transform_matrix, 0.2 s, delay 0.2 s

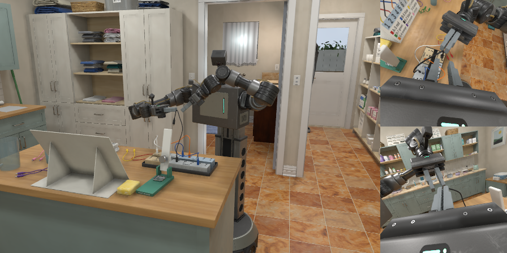R 538 2 305, -5 99 13, 100 5 0, 2. L 516 52 310, 28 -69 -67, -92 -38 1, 22. Base. Camera 1796 1044 631, -78 -58 -25, -60 80 0
right matrix: 0.010 0.999 -0.047 0.538 -0.135 0.048 0.990 0.002 0.991 -0.004 0.135 0.305; gripper: 0.002
left matrix: 0.261 -0.924 0.281 0.516 -0.619 -0.383 -0.686 0.052 0.741 0.006 -0.672 0.310; gripper: 0.022
base: 0.000 0.000 0.000

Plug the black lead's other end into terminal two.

right gripper: 0.003
left matrix: 0.291 -0.922 0.254 0.527 -0.578 -0.381 -0.722 0.033 0.762 0.063 -0.644 0.271; gripper: 0.036
